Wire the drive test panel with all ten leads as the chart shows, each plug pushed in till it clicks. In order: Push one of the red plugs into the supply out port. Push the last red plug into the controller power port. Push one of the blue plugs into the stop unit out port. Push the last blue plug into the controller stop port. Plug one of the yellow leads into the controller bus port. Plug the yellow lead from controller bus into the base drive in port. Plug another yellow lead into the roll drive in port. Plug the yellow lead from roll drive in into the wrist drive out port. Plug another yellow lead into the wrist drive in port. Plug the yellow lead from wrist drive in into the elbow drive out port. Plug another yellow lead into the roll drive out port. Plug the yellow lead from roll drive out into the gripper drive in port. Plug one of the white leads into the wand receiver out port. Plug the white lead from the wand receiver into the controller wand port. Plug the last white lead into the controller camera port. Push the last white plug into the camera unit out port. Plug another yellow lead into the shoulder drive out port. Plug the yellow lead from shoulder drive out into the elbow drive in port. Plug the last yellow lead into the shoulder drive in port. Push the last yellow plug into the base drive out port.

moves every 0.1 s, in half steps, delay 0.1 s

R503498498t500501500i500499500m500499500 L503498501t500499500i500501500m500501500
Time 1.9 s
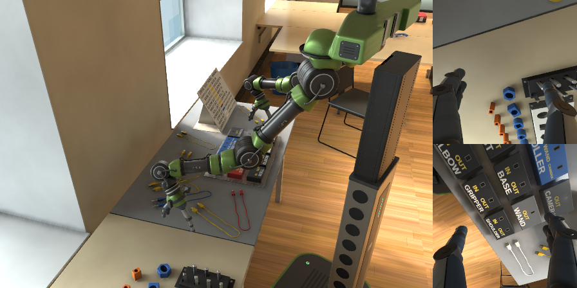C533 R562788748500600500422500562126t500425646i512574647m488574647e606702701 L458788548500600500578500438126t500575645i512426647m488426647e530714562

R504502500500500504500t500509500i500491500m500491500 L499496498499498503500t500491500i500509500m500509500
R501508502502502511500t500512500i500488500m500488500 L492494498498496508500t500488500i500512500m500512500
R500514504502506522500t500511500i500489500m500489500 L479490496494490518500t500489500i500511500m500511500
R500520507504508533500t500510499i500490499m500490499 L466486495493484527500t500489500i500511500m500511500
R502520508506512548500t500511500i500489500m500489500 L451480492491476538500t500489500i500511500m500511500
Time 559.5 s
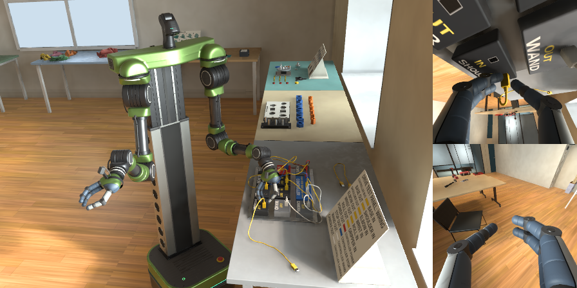C526 R369698552433534434428492569024t500479646i512520647m488520647e397730668 L545768652476582448582488444021t500520645i512486644m488478647e486733755

L501398517498500505500
L496400500496496512500
L489412483494490522500
L481434465491484534500
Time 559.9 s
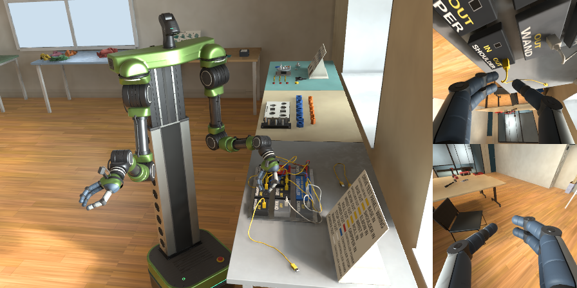C526 R369698552433534434428492569024t500479646i512520647m488520647e397730668 L545753655475581447582489444024t500521646i512481646m488480647e487733754

L475456452486480545500i500499500
L475472441484476554500
L475480435482474560500
L478482431483472563500
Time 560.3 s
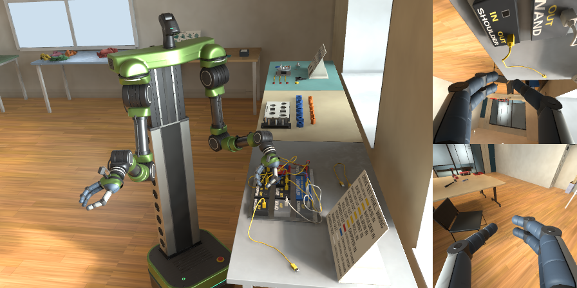C526 R369698552433534434428492569024t500479646i512520647m488520647e397730668 L542744648464571439588504453024t500521646i512480646m488480647e491733750

L480484432485470563500
L487482432488470564500
L490482435488468564500
L495480435488468564500
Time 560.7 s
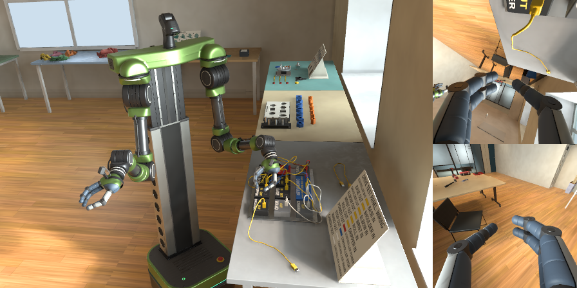C526 R369698552433534434428492569024t500479646i512520647m488520647e397730668 L538741637453551428588531465024t500521646i512480646m488480647e494732746

L497482436490468565500
L502482436492468564500
L505484439494468563500
L508486440494468563500
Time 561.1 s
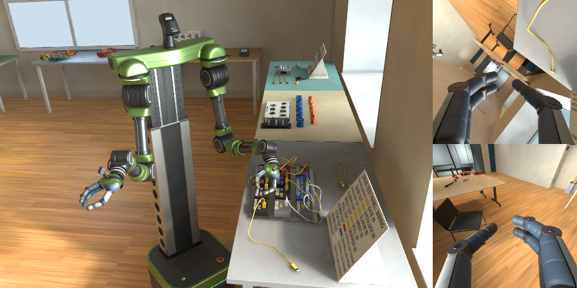C526 R369698552433534434428492569024t500479646i512520647m488520647e397730668 L537738626453530417577559477024t500521646i512480646m488480647e497732742

L512488441497466564500
L515490444497466564500
L518492445498466564500
L519498447500466563500
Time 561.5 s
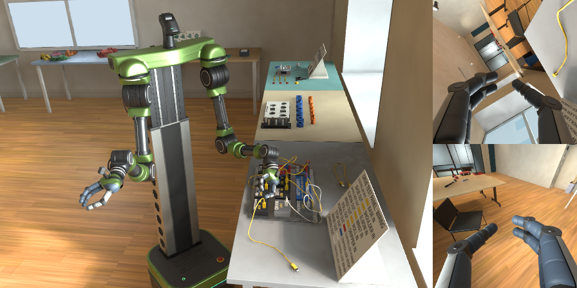C526 R369698552433534434428492569024t500479646i512520647m488520647e397730668 L539736616461512409556582487024t500521646i512480646m488480647e500731737

L521500448502466562500
L522504450503466564500
L523506451505464563500
L525512455505464563500
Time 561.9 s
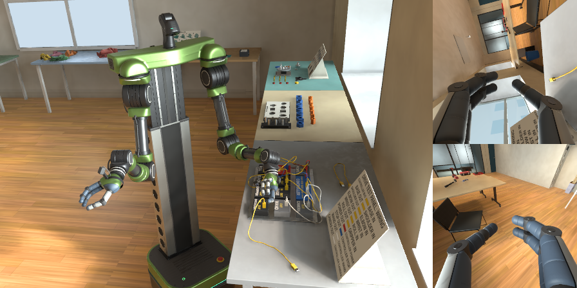C526 R369698552433534434428492569024t500479646i512520647m488520647e397730669 L543735607476502403526596495024t500521646i512480646m488480647e503729732

L525516457507464562500
L524522460508464562500
L522526460511464563500
L521528463511464563500
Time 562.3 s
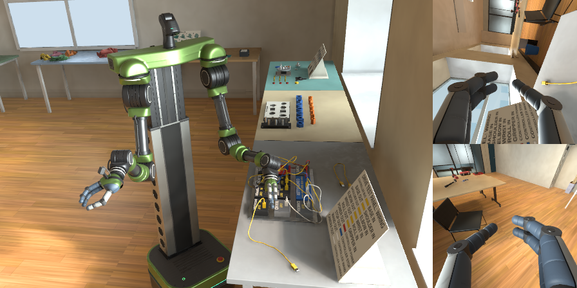C526 R369698552433534434428492569024t500479646i512520647m488520647e397730669 L547738599495500400492600500024t500521646i512480646m488480647e504728728

L518532466513464562500
L515536470513464562500
L513540473515464561500
L509544475515464561500
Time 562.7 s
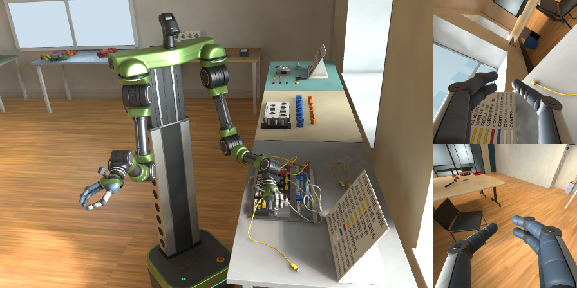C526 R369698552433534434428492569024t500479646i512520647m488520647e397730669 L551743593514508401459591502024t500521646i512480646m488480647e506726723

L506546478517464560500
L500548480518462560500
L498550486520462559500
L493552488521462561500
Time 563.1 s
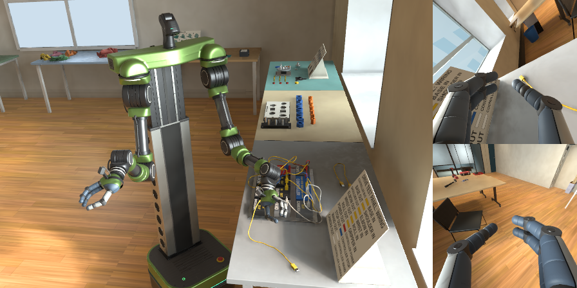C526 R369698552433534434428492569024t500479646i512520647m488520647e397730669 L552751589528523407432573498024t500521646i512480646m488480647e507724718

L489550489521466556500
L490538496515474541500
L493520499510486524500
hold
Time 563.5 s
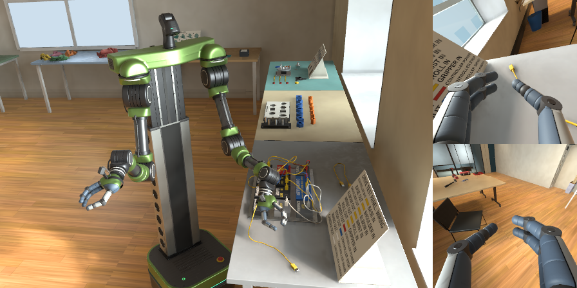C526 R369698552433534434428492569024t500479646i512520647m488520647e397730669 L551759587535543417414550490024t500521646i512480646m488480647e508722713

hold
hold
hold
hold
L496510500505492511500
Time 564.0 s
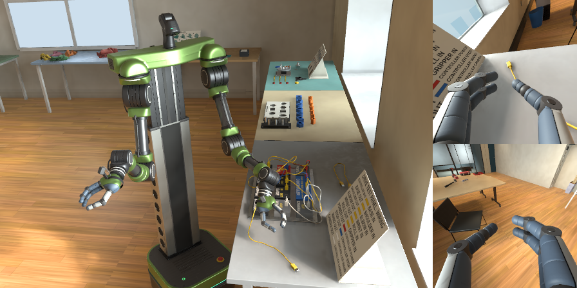C526 R369698552433534434428492569024t500479646i512520647m488520647e397730669 L551760587535546418412547489024t500521646i512480646m488480647e508721713

L489520500510484524500
L487524499512482528500
L487522501510484524500
L493514503506490515500
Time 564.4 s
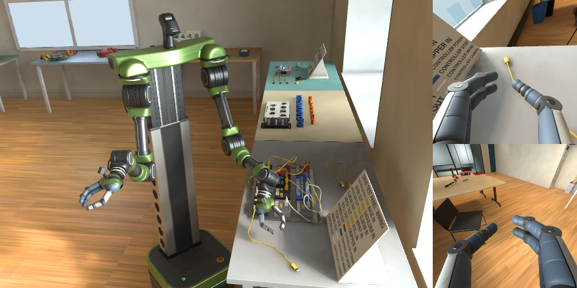C526 R369698552433534434428492569024t500479646i512520647m488520647e397730669 L549763587535553423409538484024t500521646i512480646m488480647e509721711

hold
hold
hold
hold
B503499500
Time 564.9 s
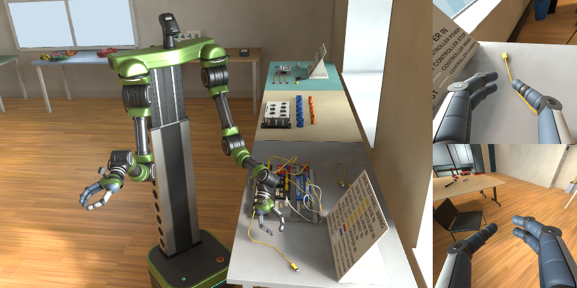C526 R369698552433534434428492569024t500479646i512520647m488520647e397730669 L549765587535557425408534482024t500521646i512480646m488480647e509720710

B513496501
B526491501
B538487502
B546485502
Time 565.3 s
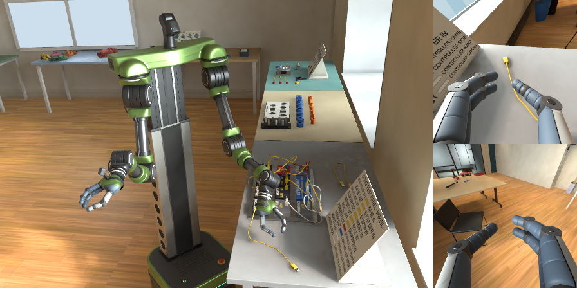C526 R371697546433534434428492569024t500479646i512520647m488520647e399730663 L551764582535556425408534482024t500521646i512480646m488480647e510720705

B548485503
B545485502
B537488502
B526492501
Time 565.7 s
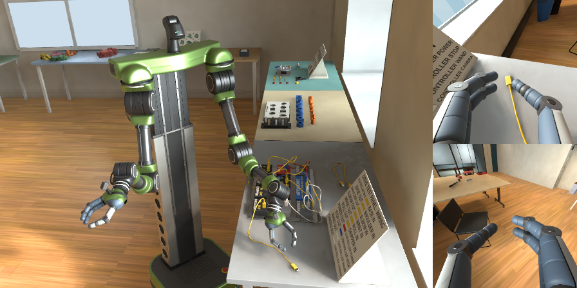C526 R380698523434535434427491568024t500479646i512520647m488520647e405730644 L558766561536557426408534481024t500521646i512480646m488480647e516720687

B512496501
hold
hold
hold
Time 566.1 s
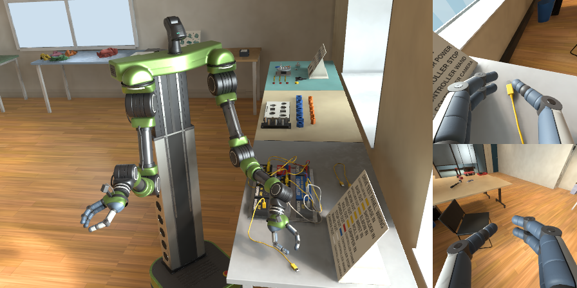C526 R381698520434534433427492568024t500479646i512520647m488520647e407731638 L560765558536557426408534481024t500521646i512480646m488480647e518721681

hold
hold
hold
hold
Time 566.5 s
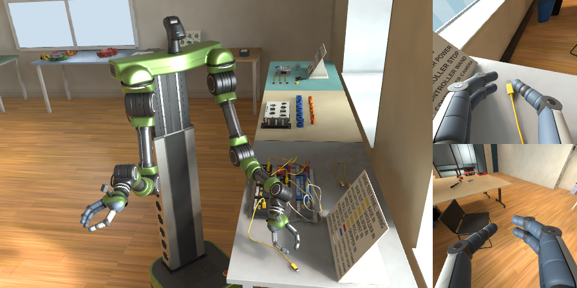C526 R381698520434534433427492568024t500479646i512520647m488520647e407730637 L560765558536557426408534481024t500521646i512480646m488480647e518720680

hold
hold
hold
hold
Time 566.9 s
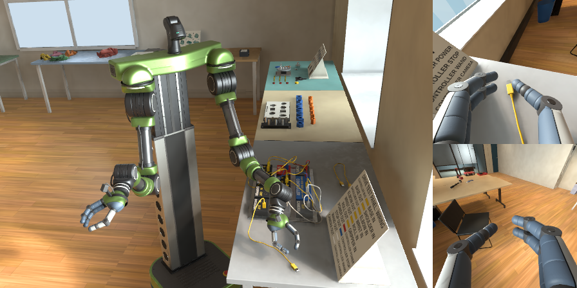C526 R381698520434534433427492568024t500479646i512520647m488520647e407730637 L560765558536557426408534481024t500521646i512480646m488480647e518720680

hold
L502502499
L503504497
L505512496498500501500
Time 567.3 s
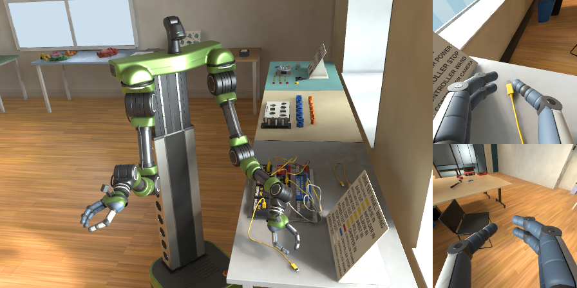C526 R381698520434534433427492568024t500479646i512520647m488520647e407730637 L560765558536557426408534481024t500521646i512480646m488480647e518720680

L506518493
L505522496
L503520497
L502516499
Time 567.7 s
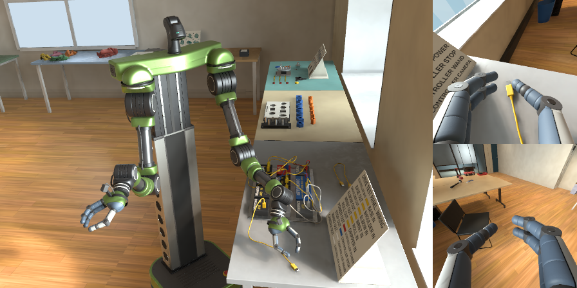C526 R381698520434534433427492568024t500479646i512520647m488520647e407730637 L561768556536556425408533481024t500521646i512480646m488480647e519719679

hold
hold
hold
hold
L501508502498502501500
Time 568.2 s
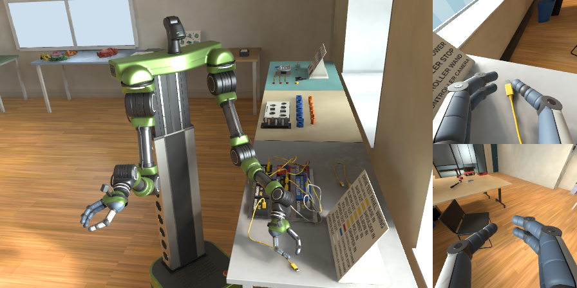C526 R381698520434534433427492568024t500479646i512520647m488520647e407730637 L561770556536556425408533481024t500521646i512480646m488480647e520719678

L503518501498504501500
L504536500498506501500
L504546500500506500500
L504552500500506500500
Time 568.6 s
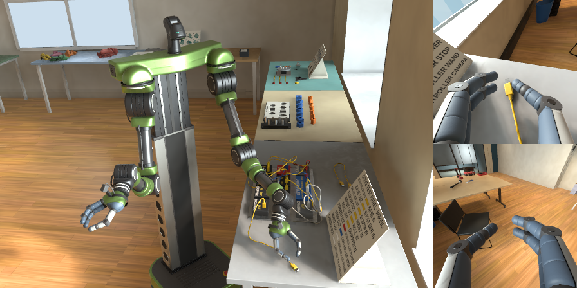C526 R381698520434534433427492568024t500479646i512520647m488520647e407730637 L561773556534556424407533482024t500521646i512480646m488480647e520718677

L503548503t500498500i500503500m500503500
L502538504t500495498m500503499
L500526504t500496500m500503500
L499516503t500497500
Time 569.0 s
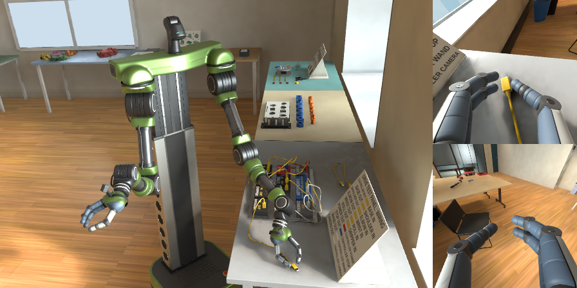C526 R381698520434534433427492568024t500479646i512520647m488520647e407730637 L562781555532556424407533484019t500518645i512482646m488482646e523715674

Lt500494498i500505499m500505499
Lt500488495i500510497m500510497
Lt500487494i500511496m500511496
Lt500495499i500504499m500506498
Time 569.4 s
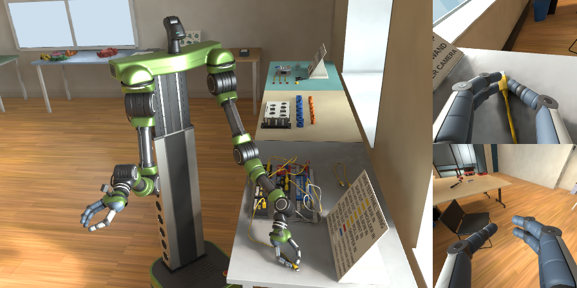C526 R381698520434534433427492568024t500479646i512520647m488520647e407730637 L562782555532556424407533485008t500512643i512489645m488485646e523715673

Lt500497500m500507498
Lt500496499i500499500m500509497
Lt500495498i500501500
Lt500493497i500502499m500511496
